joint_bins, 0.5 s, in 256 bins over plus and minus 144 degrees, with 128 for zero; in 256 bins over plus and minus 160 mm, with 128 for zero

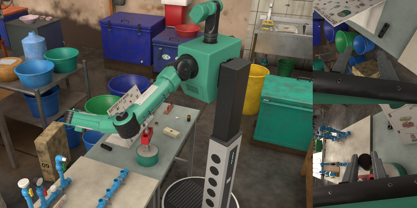R joints 55 10 -98 118 12 -56 -76, 357 213 331, 32 75 -58, 41 -66 -63, 25. L joints -27 72 15 87 -56 69 4, 450 560 317, 30 -68 -67, -32 59 -74, 50. Torso joints 847. Base. Camera -775 1314 1277, 59 -63 -51, -73 -68 0

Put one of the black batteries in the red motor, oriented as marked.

144 121 113 125 133 144 105 0 128 128 128 124 127 129 123 116 128 128 128 128
